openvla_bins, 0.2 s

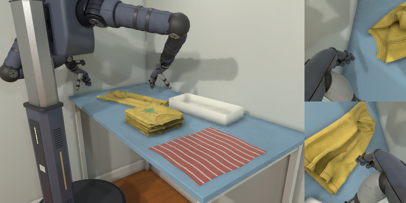R 48 -83 1348, 29 82 49, -83 -4 55, 96, tips 15 -12 123, 21 106 124, 4 106 125, -13 107 122, -28 104 102. L -441 -97 1518, 2 95 30, -40 29 -87, 96, tips 15 12 123, 21 -106 124, 4 -106 125, -13 -107 122, -28 -104 102. Base. Camera 442, -2 -95 -30

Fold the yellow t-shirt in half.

117 131 119 116 132 152 255 128 128 128 128 128 128 128 128 128 128 128 128 128 128 128 128 128 128 128 128 128 255 128 128 128 128 128 128 128 128 128 128 128 128 128 128 128 128 128 128
